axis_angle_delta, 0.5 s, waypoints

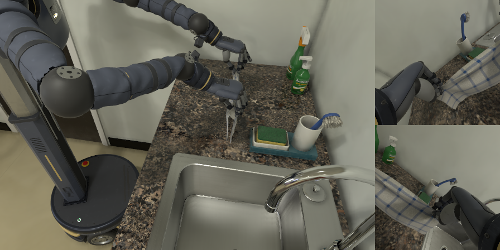R 647 -364 1082, 32 -10 -94, 90 -27 34, 0, tips 15 37 124, 22 49 125, 3 48 124, -12 47 122, -27 49 110. L 732 -151 1081, 30 -15 -94, -84 43 -34, 0, tips 15 -32 123, 20 -46 124, 4 -44 124, -12 -46 122, -27 -88 110. Base. Camera 381 -913 1589, 14 70 -70, 98 -20 0

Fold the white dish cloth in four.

right position: -1.2 0.5 -0.8; thumb: 0.3 2.5 -1.1; index: -0.2 -1.7 -0.9; middle: 0.1 -0.6 -0.3; ring: 0.0 0.0 0.0; little: 0.0 0.0 0.0
left position: -1.3 0.5 -0.8; thumb: 0.3 -2.3 -0.9; index: -0.1 1.5 -0.7; middle: 0.1 0.6 -0.3; ring: 0.0 0.0 0.0; little: 0.0 -0.1 0.0
base: 0.0 0.0 0.0
